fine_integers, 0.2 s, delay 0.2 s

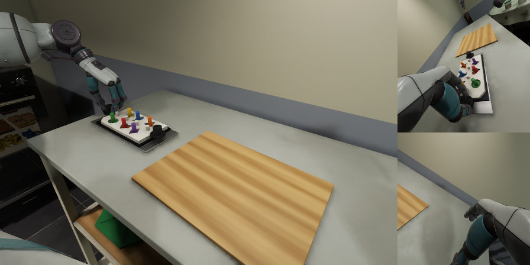R 383 -623 231, 1 0 -100, 94 -34 0, 119, tips 21 -14 152, 30 130 154, 6 130 155. L 752 224 45, 1 -1 -100, -9 100 -1, 18, tips 25 -38 153, 33 -80 155, 8 -74 153. Camera 175 -281 362, 83 24 -51, 29 -96 3
38278,-62300,23138,-25746,-18001,-119,11900,2133,-1362,15190,2992,12963,15359,579,13029,15450,75247,22404,4499,-1402,31330,-86,1830,2470,-3841,15282,3329,-8002,15517,806,-7421,15287

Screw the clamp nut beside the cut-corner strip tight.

38300,-62271,23139,-25743,-18002,-116,11900,2125,-1353,15192,2996,12954,15362,572,13023,15453,75137,22398,4099,711,31412,129,361,1767,-6234,14389,3135,-6202,14918,903,-6913,15083
